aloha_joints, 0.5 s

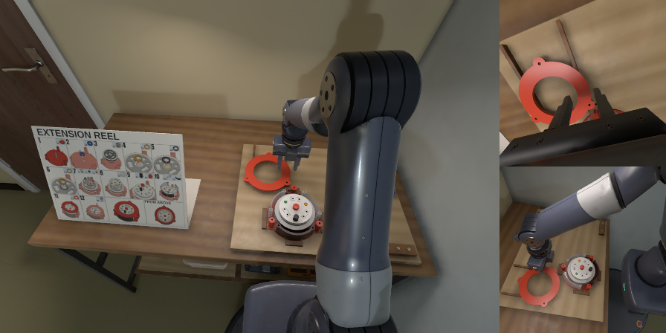R joints -8 44 84 0 52 11, 534 69 877, 0 0 -100, -4 -100 0, 42. Torso joints 491. Base. Camera 17 159 1511, 62 5 -78, 7 -100 0
[-0.143, 0.763, 1.468, 0.001, 0.905, 0.184, 0.39, 0.491, 0.000, 0.000, 0.000]

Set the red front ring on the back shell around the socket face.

[-0.143, 0.791, 1.474, 0.000, 0.875, 0.185, 0.39, 0.491, 0.000, 0.000, 0.000]
